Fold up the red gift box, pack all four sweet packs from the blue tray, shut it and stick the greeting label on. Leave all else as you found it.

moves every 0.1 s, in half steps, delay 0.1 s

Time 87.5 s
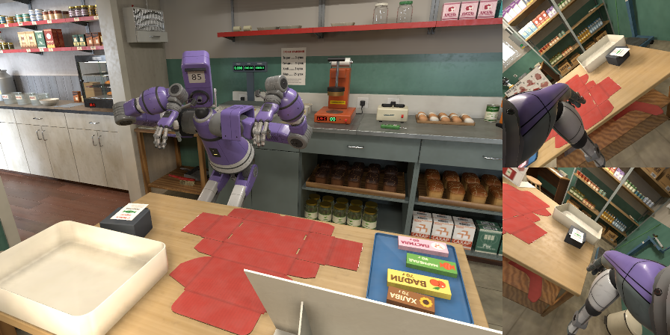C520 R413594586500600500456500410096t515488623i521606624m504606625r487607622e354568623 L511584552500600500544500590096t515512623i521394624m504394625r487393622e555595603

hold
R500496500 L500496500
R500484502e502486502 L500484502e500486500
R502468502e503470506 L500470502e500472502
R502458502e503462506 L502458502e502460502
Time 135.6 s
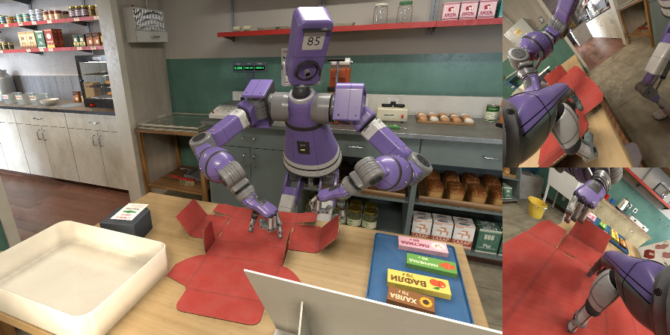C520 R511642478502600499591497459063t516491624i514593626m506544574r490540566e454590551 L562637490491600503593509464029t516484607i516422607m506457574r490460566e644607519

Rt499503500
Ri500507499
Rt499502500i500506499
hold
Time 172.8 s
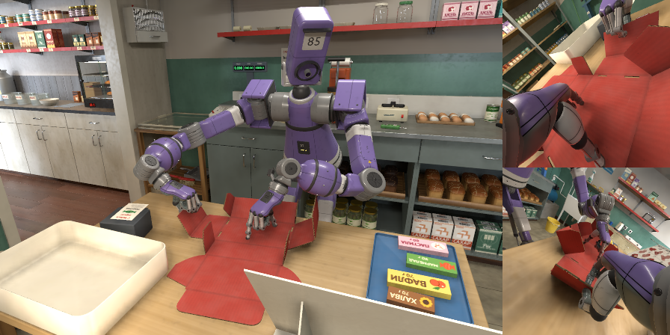C520 R448634498512599497596487474000t518535605i520551607m506544567r490541559e439582570 L507642482499600500577501564072t515513623i515396624m506457574r490460566e599614505

R541460486509500531500t501511495i501492495m500500497r500501498e490464503
R539456486506500525500m500500497r500501498e494468495
R539454486506500521500i501495497m500500497
R541454486505502516500t501513493m500500498r500501499
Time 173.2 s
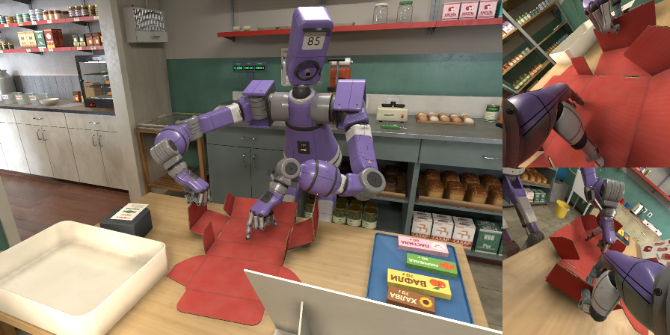C520 R456625496491600503596509474000t518535607i520549607m506545564r490542556e437574570 L507642482499600499577501564072t515513623i515396624m506457574r490460566e599614505

R544458484505502512500t501515492i502492495
R546464484505500512500m500500499 Li502513504
R554470481505500514500
R556476481503500512500i502491494 Lt502478505i502513503
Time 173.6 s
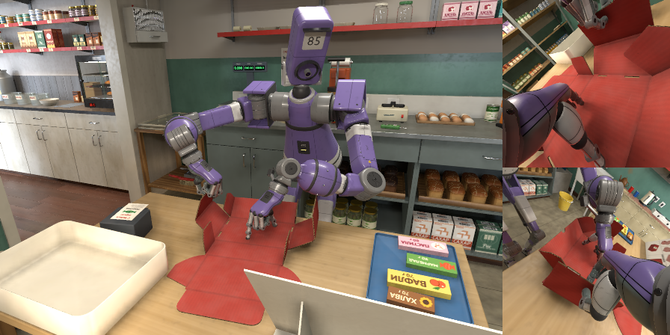C520 R466616493480598506594520474000t518536607i519550607m506546563r490543556e439571564 L507642482499600500577501564071t515513623i515396624m506457574r490460566e599614505

R558484479503500512500
R560492479505500512500e520484462 Lt502479505
R554500481505500511500
R548504482503498508500
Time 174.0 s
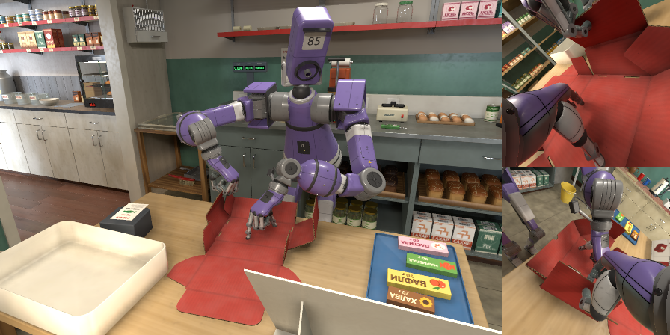C520 R478614490471595508592530474000t518536607i519551608m506546563r490543556e443568556 L507642482499600499577501564071t515513623i515396624m506457574r490460566e599614505

R533506487502498504500
hold
Lt503480504
hold
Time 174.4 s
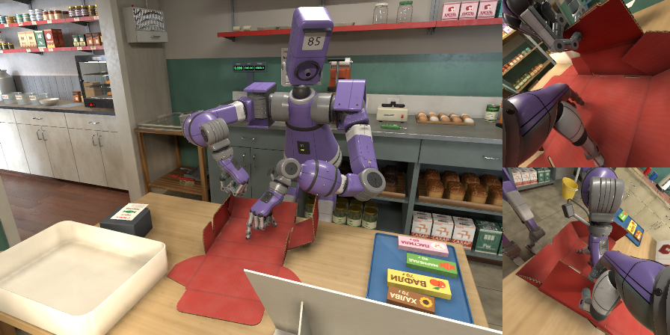C520 R483614489469595509591533475000t518536607i519551608m506546563r490543556e445568553 L507642482499600499577501564071t515513623i515396624m506457574r490460566e599614505

hold
hold
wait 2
Lt502479505
hold
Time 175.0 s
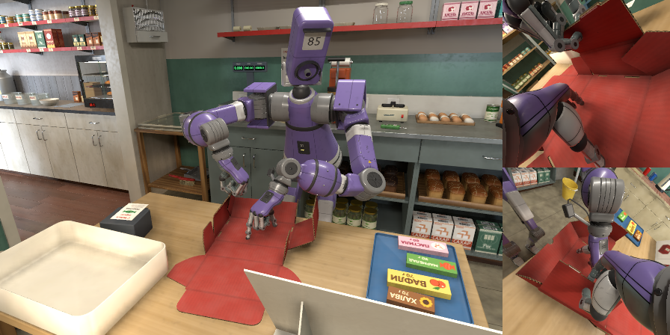C520 R483614489469595509591532475000t518536607i519551608m506546563r490543556e445568553 L507642482499600499577501564072t515513623i515396624m506457574r490460566e599614505

hold
hold
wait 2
R492504499500500498500t501511493i502492495
R484502501500500496500t501504498i501497498
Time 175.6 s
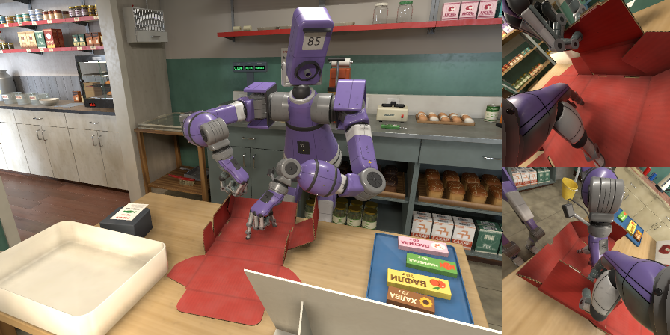C520 R482614489469595509591532475000t518536607i519551608m506546563r490543556e445568554 L507642482499600499577501564072t515513623i515396624m506457574r490460566e599614505

R480502502499500494500t500499500i500501500
R480500502499500494500t500499500 Li501513503
R480500502t500498500i500501500
R480496500500500496500t500498500i500502500
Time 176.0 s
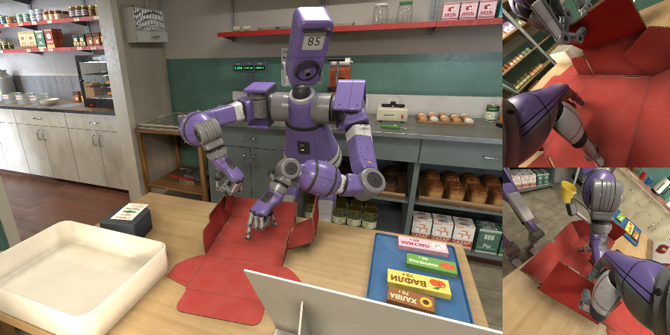C520 R478614490472596508592529474000t518534607i519552608m506546563r490543556e443568557 L507642482499600499577501564072t515513623i515396624m506457574r490460566e599614505

R480476502499500492500t500495500i499506500m500500501r500500501
R476456498497500490500t500490500i498513500m500499505r500499505
R468452477493502487500t499490499i498513499m500498507r500497506
R464464453489502485500t499494499m500498508r500498507 Lt503480504
